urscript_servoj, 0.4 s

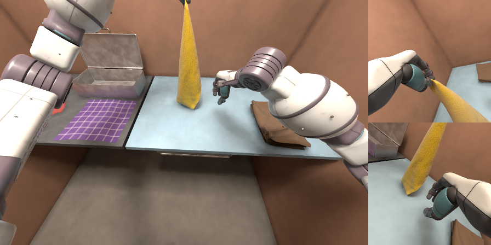R joints 79 47 -46 128 39 -88 51, 682 -134 1055, 18 3 -98, 97 17 18, 31, tips 22 32 154, 30 84 155, 6 83 154. L joints 107 28 -41 81 84 -68 -11, 873 35 1362, 27 -39 -88, -50 72 -48, 0, tips 20 -56 151, 33 -65 154, 6 -66 153. Torso joints 452. Base. Head 3 49. Camera 208 4 1406, 66 3 -75, 5 -100 0
servoj([1.3715, 0.8171, -0.8038, 2.2423, 0.6813, -1.5300, 0.8839]) # right
rq_move(189) # right
set_thumb([0.022, 0.032, 0.154]) # right
set_index([0.030, 0.084, 0.155]) # right
set_middle([0.006, 0.083, 0.154]) # right
servoj([1.8725, 0.4948, -0.7179, 1.4165, 1.4695, -1.1787, -0.1856]) # left
rq_move(255) # left
set_thumb([0.020, -0.056, 0.151]) # left
set_index([0.033, -0.065, 0.154]) # left
set_middle([0.006, -0.066, 0.153]) # left
set_torso([0.452])
set_base([0.000, 0.000, 0.0000])
set_head([0.0483, 0.8510])

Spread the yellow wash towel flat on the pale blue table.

servoj([1.3741, 0.8165, -0.8031, 2.2429, 0.6823, -1.5325, 0.8837]) # right
set_thumb([0.021, 0.033, 0.153]) # right
set_index([0.030, 0.083, 0.155]) # right
set_middle([0.006, 0.084, 0.155]) # right
servoj([1.8847, 0.4964, -0.6635, 1.3263, 1.6740, -1.2862, -0.4082]) # left
set_thumb([0.026, -0.086, 0.134]) # left
set_index([0.028, -0.043, 0.142]) # left
set_middle([0.007, -0.056, 0.149]) # left
set_base([0.000, 0.000, 0.0003])
